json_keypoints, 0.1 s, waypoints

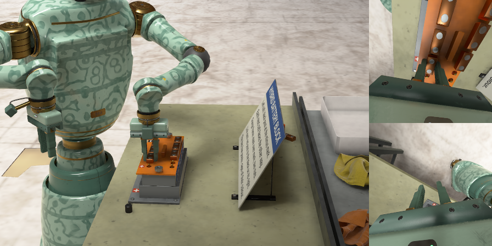R 459 -336 218, -1 0 -100, -100 -3 1, 31. L 484 -16 106, 0 0 -100, 69 72 0, 21. Base. Camera 1807 -942 875, -72 58 -38, 63 78 -2
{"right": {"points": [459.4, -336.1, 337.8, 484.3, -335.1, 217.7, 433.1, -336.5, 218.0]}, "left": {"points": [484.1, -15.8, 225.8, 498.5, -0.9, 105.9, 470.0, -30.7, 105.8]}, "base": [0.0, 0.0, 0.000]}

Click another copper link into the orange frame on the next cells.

{"right": {"points": [460.3, -335.5, 337.8, 485.2, -334.9, 217.6, 434.0, -336.3, 217.9]}, "left": {"points": [483.7, -16.1, 213.4, 490.3, -8.1, 93.4, 476.4, -22.7, 93.3]}, "base": [-0.1, 0.0, 0.000]}
